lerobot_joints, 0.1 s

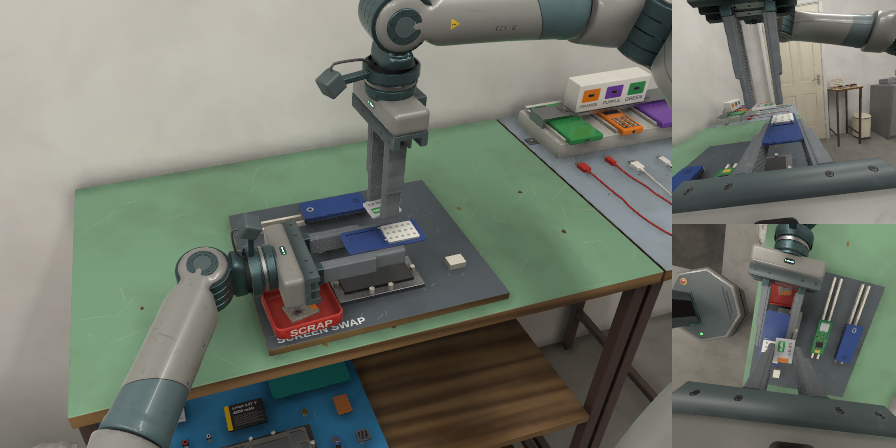R joints 111 37 -97 103 -74 91 -8, 591 -183 169, 2 1 -100, 95 -30 2, 33. L joints 57 13 -60 78 137 -60 103, 569 -176 111, -37 -93 0, -93 37 0, 47. Torso joints 618. Base. Camera 61 319 671, 63 -50 -60, -63 -78 -1
{"right_j1.pos": 110.6, "right_j2.pos": 37.5, "right_j3.pos": -96.5, "right_j4.pos": 102.8, "right_j5.pos": -74.0, "right_j6.pos": 91.4, "right_j7.pos": -7.6, "right_grip.pos": 26, "left_j1.pos": 57.3, "left_j2.pos": 13.5, "left_j3.pos": -59.9, "left_j4.pos": 78.0, "left_j5.pos": 137.1, "left_j6.pos": -60.4, "left_j7.pos": 103.0, "left_grip.pos": 37, "t1.pos": 617.9, "forward.pos": 0.0, "left.pos": 0.0, "turn_left.pos": 0.0}

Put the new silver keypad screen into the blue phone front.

{"right_j1.pos": 109.7, "right_j2.pos": 33.4, "right_j3.pos": -97.1, "right_j4.pos": 104.0, "right_j5.pos": -74.9, "right_j6.pos": 88.7, "right_j7.pos": 1.3, "right_grip.pos": 23, "left_j1.pos": 57.2, "left_j2.pos": 13.5, "left_j3.pos": -59.9, "left_j4.pos": 78.0, "left_j5.pos": 137.0, "left_j6.pos": -60.3, "left_j7.pos": 103.0, "left_grip.pos": 29, "t1.pos": 618.6, "forward.pos": -0.1, "left.pos": -0.1, "turn_left.pos": 0.0}
